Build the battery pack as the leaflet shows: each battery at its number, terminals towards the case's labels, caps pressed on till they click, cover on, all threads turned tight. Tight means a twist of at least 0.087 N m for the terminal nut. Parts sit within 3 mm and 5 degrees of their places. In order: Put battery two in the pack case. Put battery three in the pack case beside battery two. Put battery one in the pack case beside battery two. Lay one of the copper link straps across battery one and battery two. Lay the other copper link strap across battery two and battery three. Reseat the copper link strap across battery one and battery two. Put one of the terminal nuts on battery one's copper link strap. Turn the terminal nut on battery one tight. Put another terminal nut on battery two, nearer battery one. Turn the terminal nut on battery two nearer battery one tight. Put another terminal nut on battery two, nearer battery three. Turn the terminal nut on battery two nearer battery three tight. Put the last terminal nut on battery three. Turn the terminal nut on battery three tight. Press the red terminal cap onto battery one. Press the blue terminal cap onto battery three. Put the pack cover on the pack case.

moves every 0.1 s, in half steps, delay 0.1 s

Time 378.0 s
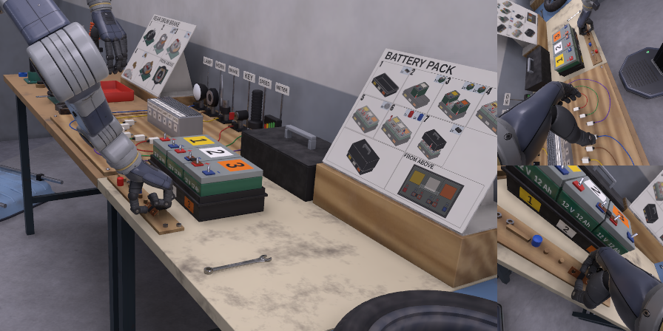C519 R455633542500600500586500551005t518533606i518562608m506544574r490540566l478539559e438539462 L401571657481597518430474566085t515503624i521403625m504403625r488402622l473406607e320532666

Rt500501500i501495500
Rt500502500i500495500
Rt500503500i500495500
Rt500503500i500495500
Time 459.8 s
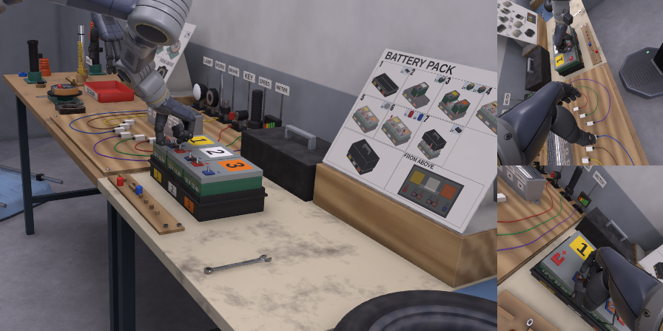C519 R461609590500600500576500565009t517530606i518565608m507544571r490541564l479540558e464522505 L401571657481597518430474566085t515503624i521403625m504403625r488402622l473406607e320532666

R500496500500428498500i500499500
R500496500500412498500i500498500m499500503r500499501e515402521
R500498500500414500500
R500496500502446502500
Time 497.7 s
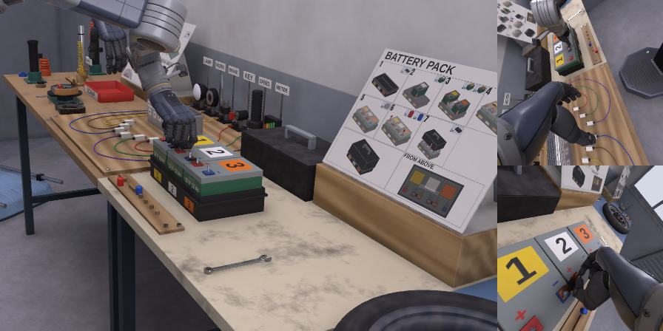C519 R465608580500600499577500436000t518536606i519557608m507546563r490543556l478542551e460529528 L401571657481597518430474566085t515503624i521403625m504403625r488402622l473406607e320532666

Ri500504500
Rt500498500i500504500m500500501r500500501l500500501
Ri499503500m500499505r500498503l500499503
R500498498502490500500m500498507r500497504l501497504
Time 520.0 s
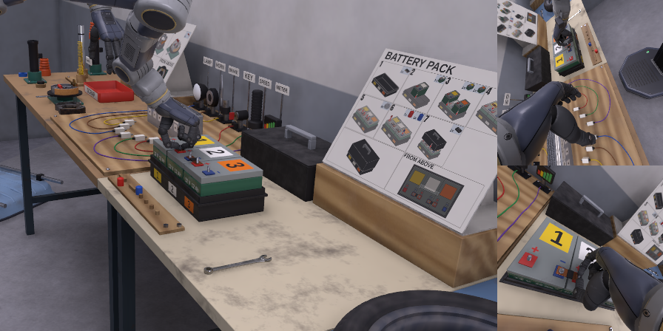C519 R466608580500600500599500514000t517536605i520555609m506544563r490542556l478541551e465520512 L401571657481597518430474566085t515503624i521403625m504403625r488402622l473406607e320533666

R495500503500594500500e479556565
R496502501498594500500e478542569
R496502501498592500500e477534565
R496502501500564500500t501502500i501495496r500500501
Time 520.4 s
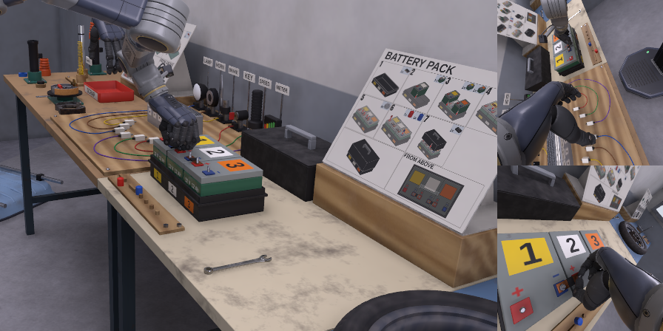C519 R466608580500600500588500453000t518536606i518555609m506544563r490543556l478541551e462528522 L401571657481597518430474566085t515503624i521403625m504403625r488402622l473406607e320533666

R498502502500526500500m500500502r500499502l501500501
hold
Rm500500503r500499502l501499502
R498500500500500500500i501495497
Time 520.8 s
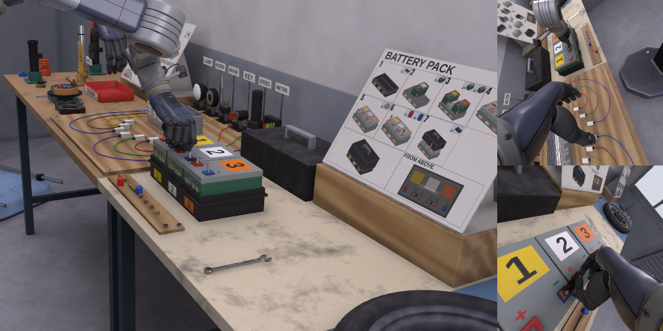C519 R465609580500600500577500436000t518536606i518556609m506544565r490542557l479541552e459532527 L401571657481597518430474566085t515503624i521403625m504403625r488402622l473406607e320533666

Rt500501500i500498499m500500501l500500501
Rt500499500i500501500m500500499r500500499l500501499
Rt500498500i500502500m500500498
Rt500496502i499503500
Rt500495500i499504500
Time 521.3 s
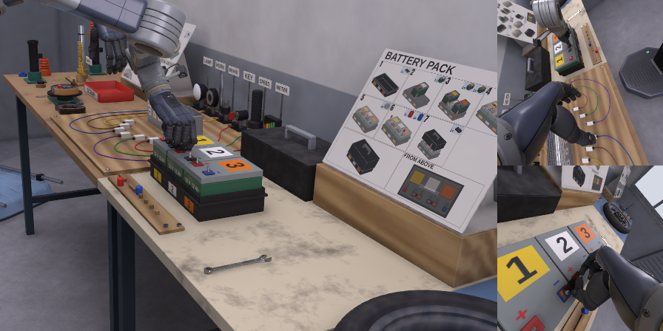C519 R465609580500600500577500436002t518535606i518558609m507544565r490541558l478541552e459532527 L401571657481597518430474566085t515503624i521403625m504403625r488402622l473406607e320533666

Rt500495500i499506499m500499503r500500502l500499502
Rt500495500i500506499m500500506r500498503l500498503
Rt500496501i500504499m500499507r500499506l500499502
R500496498500468500500i500501500m500500506l501498503
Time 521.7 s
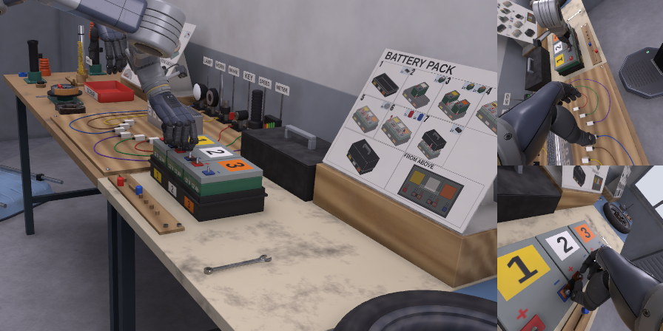C519 R465609581500600500577500436009t518530605i518564608m507544568r490540560l478540554e459532527 L401571657481597518430474566085t515503624i521403625m504403625r488402622l473406607e320533666

R502492498502426500500i500499500m500500504r500500504l501498503e523460461
R503490496502404500500t500500501e529440448
R503490496500398500500t500503500r500500502l500500502e524440439
R502494498500398500500i500499500m500500501e519442436
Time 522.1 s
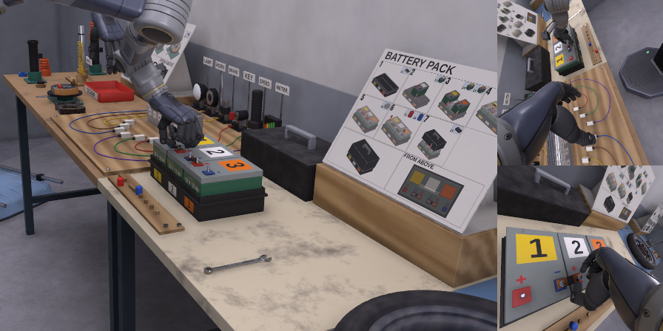C519 R466607581500600500599500487011t518528607i518564607m507544573r490540565l479538557e463524520 L401571657481597518430474566085t515503624i521403625m504403625r488402622l473406607e320533666

R500498498502398500500e512440437
R500500498502398500500l500501501e505450430
R500498500502398500500
R502498500502398500500
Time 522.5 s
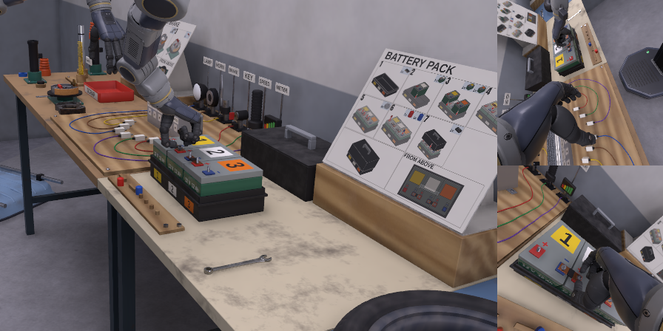C519 R466607581500600499579501561008t518531606i518563608m507543574r490540566l478539559e467512505 L401571657481597518430474566085t515503624i521403625m504403625r488402622l473406607e320533666

R504496503502398500500
R501496504502398500500
R501496504502398500500
R501496504502398500500e499474557
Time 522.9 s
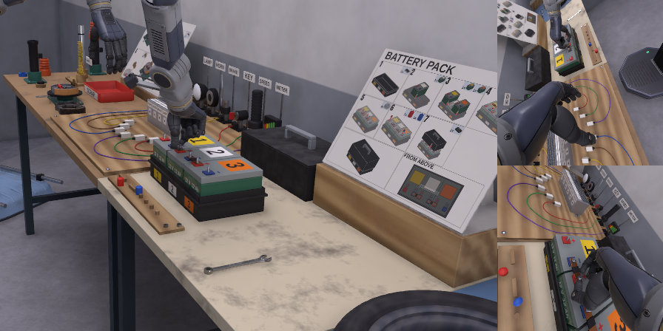C519 R466607581500600500513500599008t518531606i518563608m507543574r490540566l478539559e467497505 L401571656481597518430474566085t515503624i521403625m504403625r488402622l473406607e320533666

R499496504502398500500e501512543
R498498500500398502500e503542529
R498498502500398502500e503566519
R500500500500398500500e500582526 Le502500500
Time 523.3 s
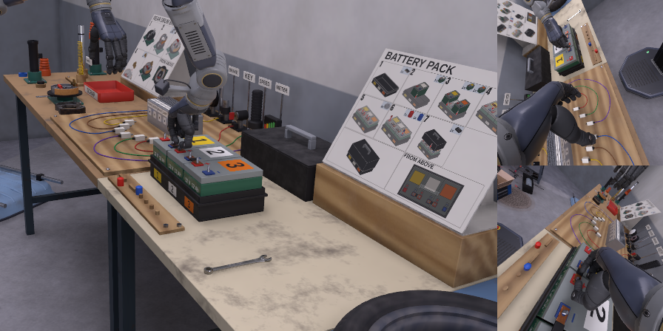C519 R466607582500600501431500573008t518531606i518563608m507543574r490540566l478539559e467501515 L401571657481597518430474566085t515503624i521403625m504403625r488402622l473406607e320533666

R498500500500398500500e493582545
R498502500498398500500e484568572
R496504501498398500500
R493504503500398500500
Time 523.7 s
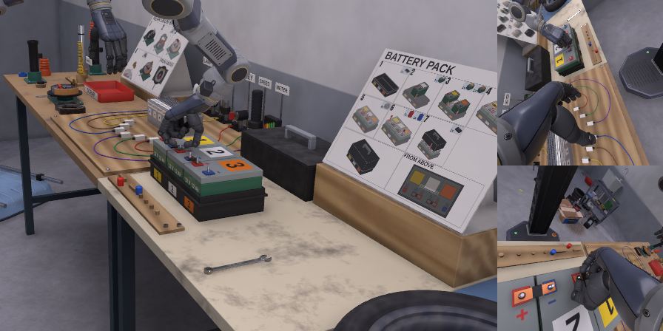C519 R466607581500600500401500513008t518531606i518563608m507543574r490540566l478539559e465512523 L401571657481597518430474566085t515503624i521403625m504403625r488402622l473406607e320533666

R494506501500400500500
R494506501500430500500
R496502501500470500500
hold
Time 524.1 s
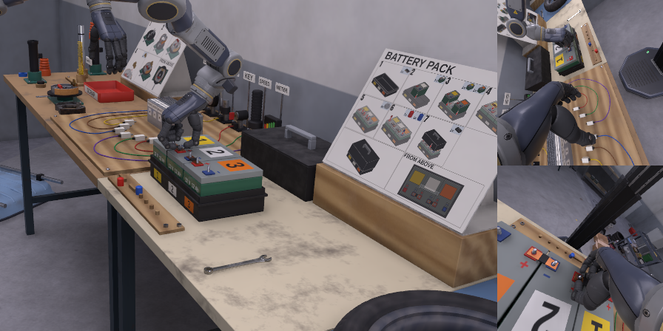C519 R465608582500600500411500454008t518531606i518563608m507543574r490540566l478539559e459516540 L401571657481597518430474566085t515503624i521403625m504403625r488402622l473406607e320533666

hold
Rt500501500i500499500
Rt500504500i501495500
hold
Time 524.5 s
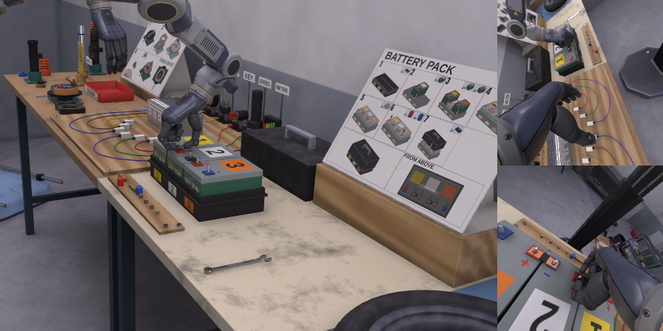C519 R465609582500600500412500453007t518531606i518563608m507543574r490540566l478539559e459516541 L401571657481597518430474566085t515503624i521403625m504403625r488402622l473406607e320533666

Rt500504500i501495500
Ri500495500
R498498498i500495500
Rt500498500i500499500
Rt500500498i500498498m500500499r500500499
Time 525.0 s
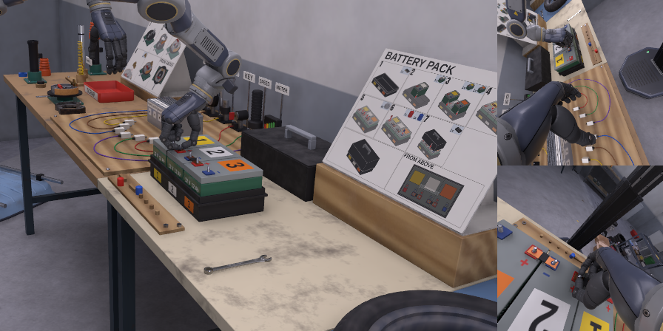C519 R465608582500600500412500453000t518535607i518556608m507543574r490540566l478539559e459516541 L401571657481597518430474566085t515503624i521403625m504403625r488402622l473406607e320533666

Rt500503497i501496497m500500497r500500497l501500497
Rt500505497i501495497
R500500498500502500500i501494497m500500497r500500497
R500500498500528500500t500505499m500500497r500500497l501501498
R500500498500566500500m500500497l501501498
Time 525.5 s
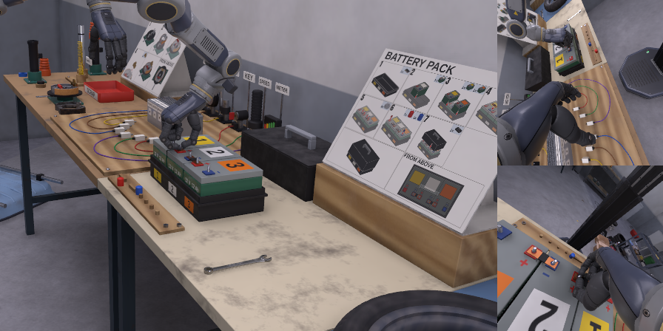C519 R465608582500600500411500454000t518536605i519556607m507544571r490540563l479539556e459516541 L401571657481597518430474566085t515503624i521403625m504403625r488402622l473406607e320533666

R502500498500588500500m500500497r500500497l500500498
R503500496502594500500m500500497r500500497l500500498
R501500496502594500500m500500497l500500498
R501500496500594500500
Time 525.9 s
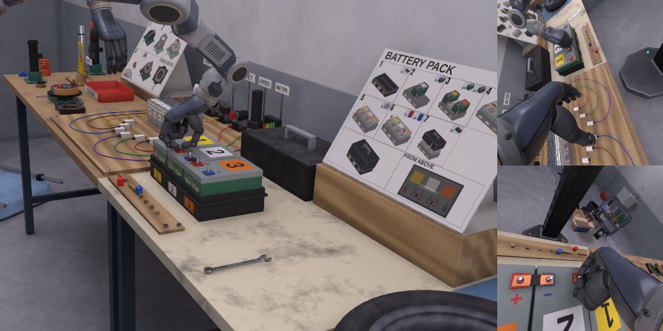C519 R466608582500600500401500511000t517536605i519556608m507544567r490540559l479540554e464516526 L401571657481597518430474566085t515503624i521403625m504403625r488402622l473406607e320533666

R501500496500594500500m500500497r500501498l500501498
R501500496502594500500
R499502496502594500500
R499502496500596500500t502505498m500501499r499501499l500501499
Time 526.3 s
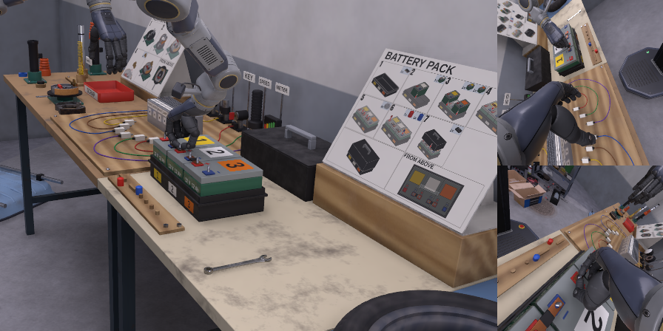C519 R466608582500600500432500574000t517536606i519556608m507544564r490541557l479541552e467512507 L401571657481597518430474566085t515503624i521403625m504403625r488402622l473406607e320533666

R499502496500594500500
R496502497500594500500
R494502497500578500500r500502499
R494502497500554500500
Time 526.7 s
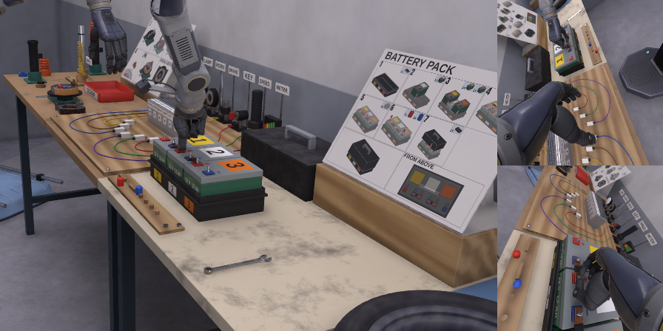C519 R467608582500600500498500600000t517535606i519556607m507545563r490541556l478542551e467500504 L401571656481597518430474566085t515503624i521403625m504403625r488402622l473406607e320533666

R494502497500540500500e499484532
R494502497500536500500e499498518
R494502497498538500500e501502518 Le501490504
R494502499498554498500e502520511
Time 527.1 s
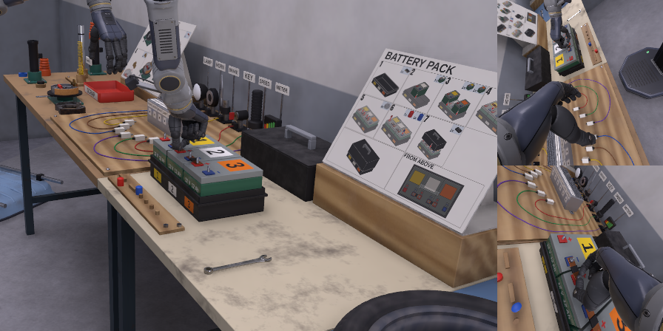C519 R467608581499600501534499594000t517535606i519556608m507545563r490543556l478542551e467494511 L401571657481597518430474566085t515503624i521403625m504403625r488402622l473406607e320533666

R494502499500576498500e506552491
R494502499500590500500e503596472 Le504504499
R494504499498594502500e495616481
R492504497498594502500
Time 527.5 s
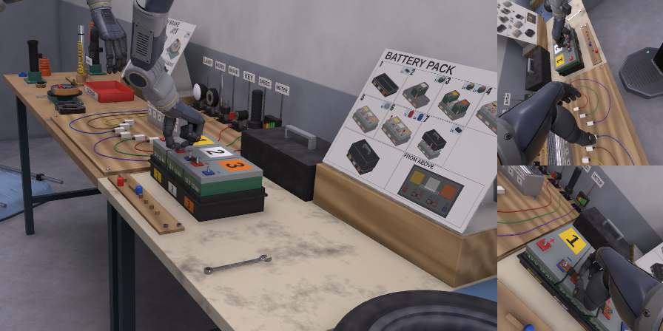C519 R467608581501600501577499563000t517535606i519555607m507545563r490543556l478542551e467505508 L401571657481597518430474566085t515503624i521403625m504403625r488402622l473406607e320532666

R492504499498594502500t502507497i501494498e486576548
R492504501498594500500e484562562
R492504501498594500500e479558565
R494504501500594500500e477548565
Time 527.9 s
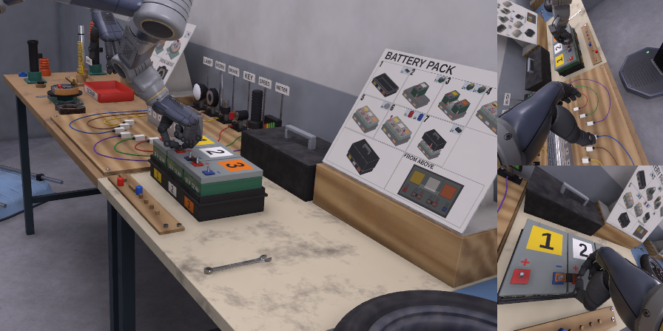C519 R466608580500600500600500496000t517535606i519555608m507545563r490543556l478542551e464523515 L401571657481597518430474566085t515503624i521403625m504403625r488402622l473406607e320532666

R493504503500592500500e475538563
R493504503500564500500
R495504503500526502500
R498504502500506502500
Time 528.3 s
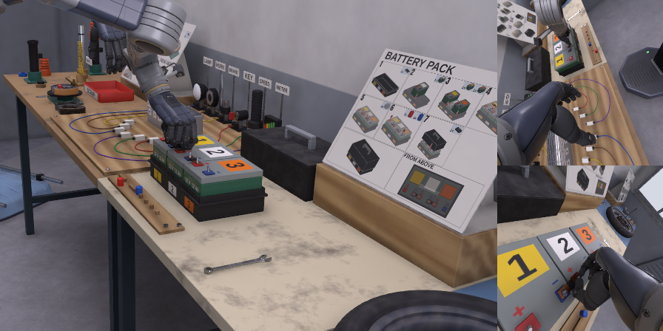C519 R466608580501600500579500438000t517535606i519555608m507545563r490543556l478542551e460531526 L401571657481597518430474566085t515503624i521403625m504403625r488402622l473406607e320532666

hold
Rt502506497i501495497
Rt501503499i501497499
Rt500499500i500501500
Rt500498500i500502500
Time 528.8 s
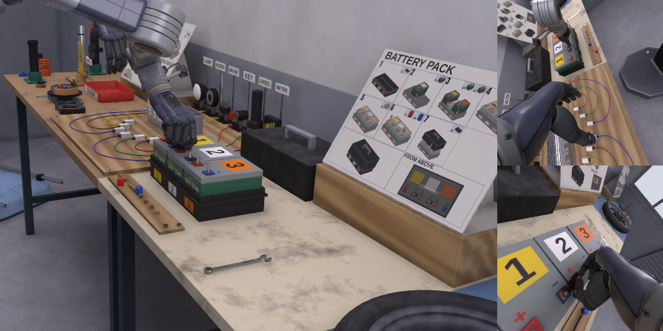C519 R466608580500600500577500436000t517535606i519556608m507545563r490543556l478542551e460531527 L401571657481597518430474566085t515503624i521403625m504403625r488402622l473406607e320532666

Rt500496500i499503500
Rt500495501i499504500
R496500499t500495501i499504500
Rt500495501
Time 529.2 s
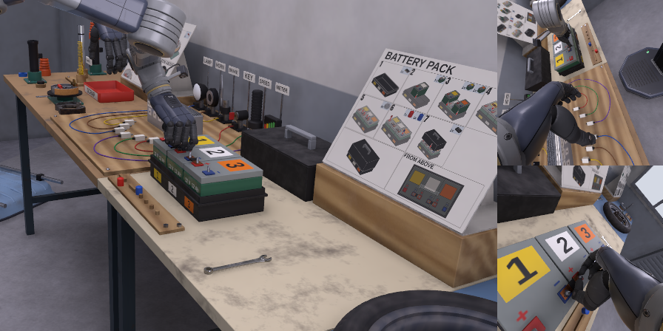C519 R466609581500600500577500436005t517532605i518559608m507545563r490543556l478542551e459531527 L401571657481597518430474566085t515503624i521403625m504403625r488402622l473406607e320532666

R498500498500498500500i500501500
R500496498500470500500
R502492498500430500500t500498501e522462465
R502490498500406498500t500501501i500502500m500499502r500499502l500499501e528444450
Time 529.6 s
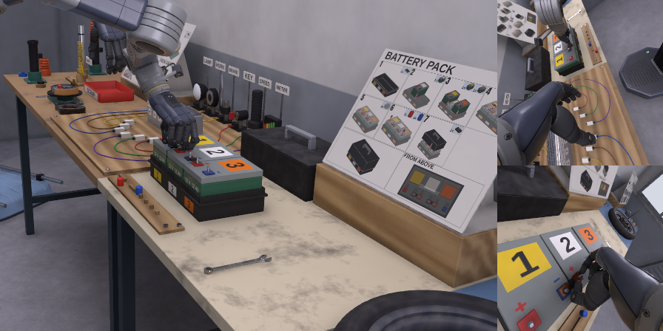C519 R465608581499600500587500450010t517528606i518561608m507545563r490543556l478542551e460531525 L401571657481597518430474566085t515503624i521403625m504403625r488402622l473406607e320532666

R503492496500400498500t500503500m500499506r500498504l500498504e526438441
R501494496500400500500m500498507l501498506e519442436
R500496498500400500500m500499507r500499506l500500504e515436436
R500498500502400502500m499500506l500500502
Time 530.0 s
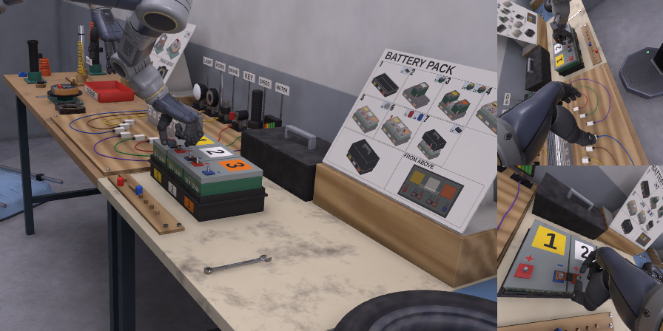C519 R466607581500600499597500523008t517530606i518563608m507543569r490541559l478540555e466518514 L401571657481597518430474566085t515503624i521403625m504403625r488402622l473406607e320532666

R502500500502398502500r500500504l500500502e501456435
R502498500502398500500r500500502
R502498500502400500500r500500502
R502498502502400500500r500500502l501500502
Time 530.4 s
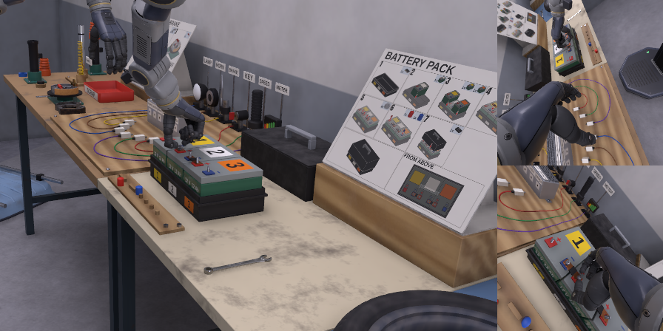C519 R466607581500600499553501585007t517531606i518563608m506543574r490541564l478540557e467506501 L401571656481597518430474566085t515503624i521403625m504403625r488402622l473406607e320533666

R501496504502400500500
R501496506502400500500r500499501e499466557
R501496506502400500500l500499501e501506543
R498498502500400502500e503536529
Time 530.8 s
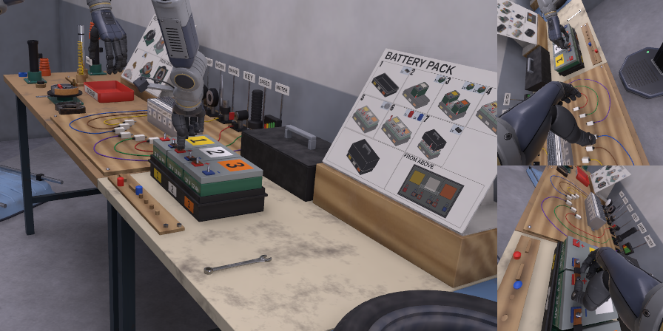C519 R466607582501600500479500598008t517531606i518563608m506543574r490540566l479540559e467493511 L401571657481597518430474566085t515503624i521403625m504403625r488402622l473406607e320532666

R498498500500400502500e503562519 Le502500500
R498500498500400500500e500578522 Le502502500
R498500498500400500500e494582536
R496500499498400500500e488572563
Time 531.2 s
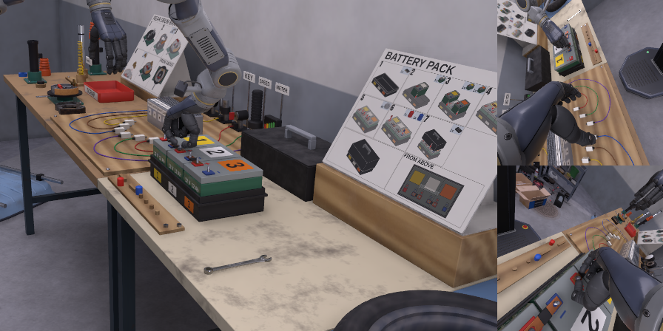C519 R466607582500600501417500555008t517531606i518563608m506543574r490540566l478539560e467504515 L401571656481597518430474566085t515503624i521403625m504403625r488402622l473406607e320532666

R496504499498400500500
R494506501498400500500
R494506501500400500500
R494504501500430500500
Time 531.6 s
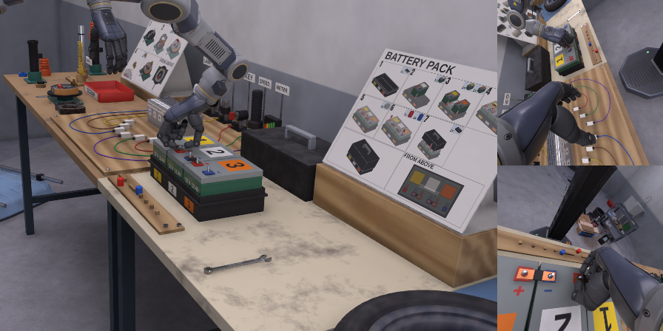C519 R466608581500600500402500482008t517531606i518563608m506543574r490540566l478539560e463515531 L401571657481597518430474566085t515503624i521403625m504403625r488402622l473406607e320533666

R496500501500470500500
hold
hold
Rt500501500i500498500
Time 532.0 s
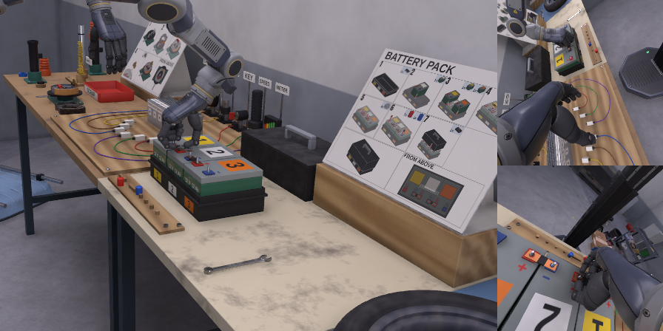C519 R465608582500600500408500460008t517531606i518563608m506543574r490540566l478539560e460516539 L401571657481597518430474566085t515503624i521403625m504403625r488402622l473406607e320533666

Rt500505500i500495500
hold
Ri500495500
Ri501495500
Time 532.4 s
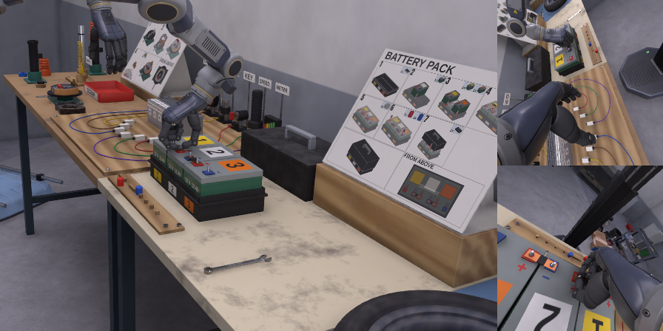C519 R465608582500600500408500461001t517535606i518560608m506543574r490540566l478539560e460516540 L401571657481597518430474566085t515503624i521403625m504403625r488402622l473406607e320533666

Rt500501500i501495500
Rt500496500i501494499
Rt500499499i500498498
R500500498500502500500t500502498i500497497m500500498r500501498l501501498
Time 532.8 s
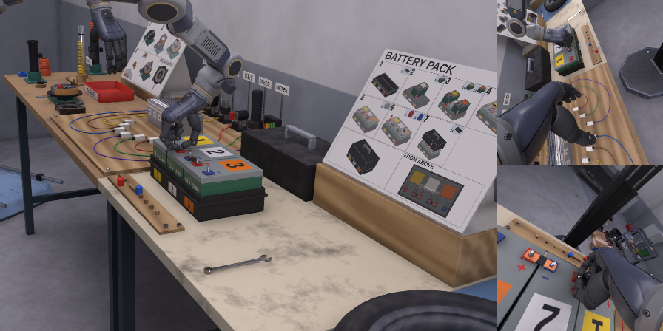C519 R465608582500600500408500461000t517534606i519556609m506543574r490540566l478539560e460516540 L401571657481597518430474566085t515503624i521403625m504403625r488402622l473406607e320533666

R502500498500528500500t501504498i501497497m501500497r500500497l501500497
R502500498500564500500t501505498i501495497
R503500496500586500500i501494498m500500497r500500497l500500497
R503500496500592500500t501505498i501493497m500500497r500500497l501500497
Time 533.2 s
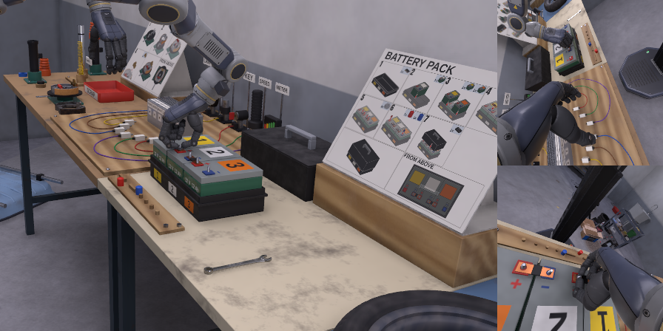C519 R465609582500600500400500491000t517535605i519556608m507543571r490540563l479539557e462516534 L401571657481597518430474566085t515503624i521403625m504403625r488402622l473406607e320533666

R503500496500594500500m500500497
R501500494500594500500m500500497r500500497l501501498
R501500494502594500500m500500497l500500498
R501502494502594500500
